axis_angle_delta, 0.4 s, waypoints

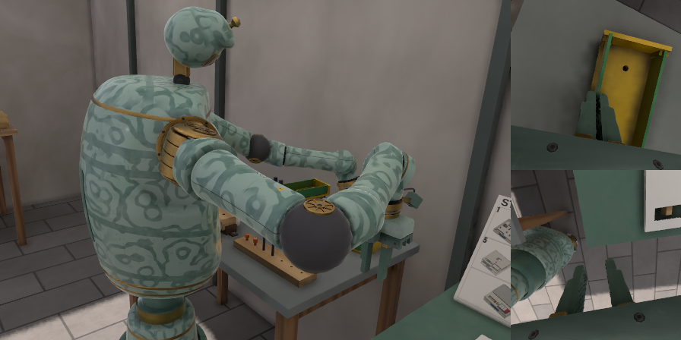R 400 -331 221, 0 0 -100, 50 -86 0, 26. L 643 201 53, 20 -26 -94, -80 -60 0, 3. Base. Camera -17 -999 658, 24 92 -31, 97 -24 4

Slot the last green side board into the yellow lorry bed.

right position: 0.0 0.0 0.0
left position: 0.1 0.0 -1.0; gripper: 0.0
base: 0.0 0.0 0.0
